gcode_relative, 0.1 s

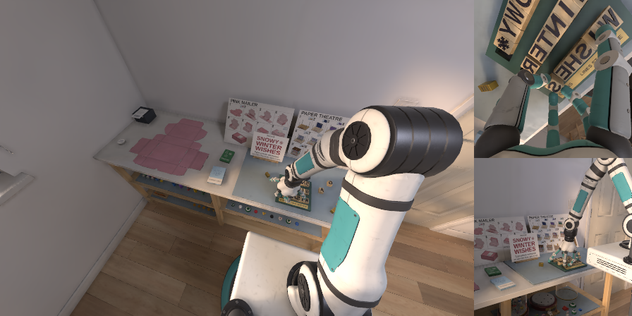R 451 80 50, 13 -3 -99, -95 28 -14, 25, tips 0 -19 147, 96 -31 142, 13 18 147, -11 17 146, -96 -31 142. Base. Camera 14 210 828, 59 19 -78, 30 -95 0

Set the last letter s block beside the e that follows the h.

G91 G1 X-1.1 Y0.0 Z-0.9 A-0.2 B0.2 C0.0 S10.3
